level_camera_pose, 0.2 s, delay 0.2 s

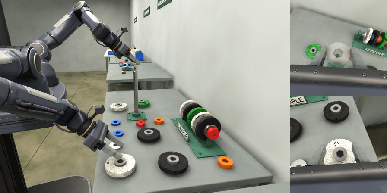R -93 384 547, 76 65 3, 4 0 -100, 62. L -53 136 987, 69 66 30, 40 0 -91, 55. Base. Camera 467, 0 32 95, 100 0 0
R477596387576565503504500400062 L487534497569566530540500409055 B500500500

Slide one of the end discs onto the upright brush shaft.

L486542497569566530540500408046
